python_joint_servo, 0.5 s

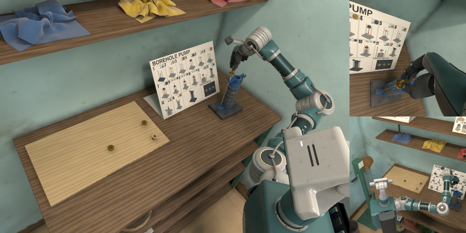R joints 78 126 -53 98 -109 93 -131, 165 -688 300, 0 0 -100, 17 -99 0, 4, tips 15 38 124, 24 56 125, 6 57 124, -10 43 56, -22 42 51. Torso joints 702. Base. Camera 340 260 886, 4 -69 -72, -98 -18 12
arm.servo_j([1.359, 2.202, -0.921, 1.702, -1.897, 1.623, -2.288])
arm.gripper.move(0.004)
arm.move_thumb(0.015, 0.038, 0.124)
arm.move_index(0.024, 0.056, 0.125)
arm.move_middle(0.006, 0.057, 0.124)
arm.move_ring(-0.010, 0.043, 0.056)
arm.move_little(-0.022, 0.042, 0.051)
torso.move(0.702)
base.move(0.000, 0.000, 0.000)

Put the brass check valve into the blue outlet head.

arm.servo_j([1.397, 2.239, -0.973, 1.575, -1.903, 1.546, -2.442])
arm.gripper.move(0.000)
arm.move_thumb(0.016, 0.045, 0.121)
arm.move_index(0.023, 0.053, 0.124)
arm.move_middle(0.006, 0.054, 0.123)
arm.move_little(-0.021, 0.042, 0.051)
torso.move(0.704)
